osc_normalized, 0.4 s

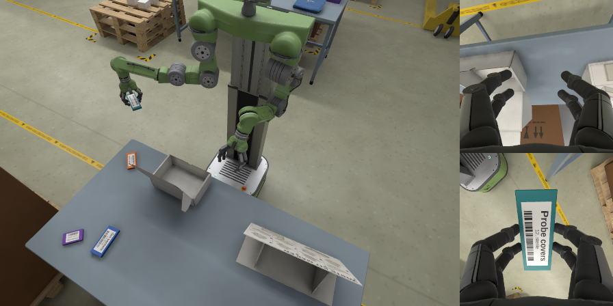R 262 -617 926, -1 0 -100, 84 -54 -1, 49, tips 18 -32 146, 18 34 146, -18 33 146, -18 -32 146. L 431 133 982, 47 -8 -88, 18 98 0, 80, tips 19 48 147, 18 -48 147, -18 -48 147, -18 48 147. Base. Camera 1026 411 1959, -54 -25 -80, -46 89 2

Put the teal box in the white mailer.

[0.430, 0.230, 0.001, -0.005, -0.010, 0.722, 0.45, 0.000, 0.000, 0.000, 0.000, 0.000, 0.000, 0.000, 0.000, 0.000, 0.000, 0.000, 0.000, 0.002, 0.001, -0.001, 0.000, 0.000, 0.000, -0.27, 0.000, 0.000, 0.000, 0.000, 0.000, 0.000, 0.000, 0.000, 0.000, 0.000, 0.000, 0.000, 0.000, 0.000, 0.000]
